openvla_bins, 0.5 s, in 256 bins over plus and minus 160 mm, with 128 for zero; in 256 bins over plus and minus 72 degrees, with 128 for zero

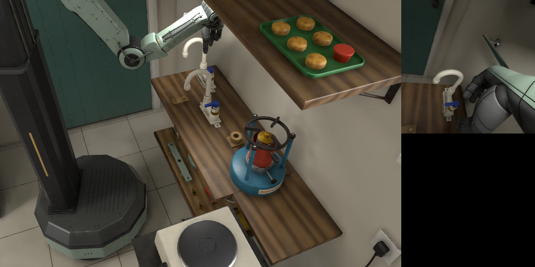R 27 -368 1531, -11 69 71, 20 -69 70, 44, tips 19 24 148, 31 87 150, 8 87 150, -13 48 80. Base. Camera 1899, 5 -69 -72

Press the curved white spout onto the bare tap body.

done
